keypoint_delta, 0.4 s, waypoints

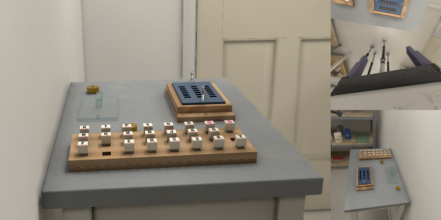R 232 -1 1044, 0 100 0, -47 0 88, 110. Base. Camera 1168, 0 30 95, 100 0 0

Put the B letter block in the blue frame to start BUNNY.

R501500501500499499500499499 B550508500
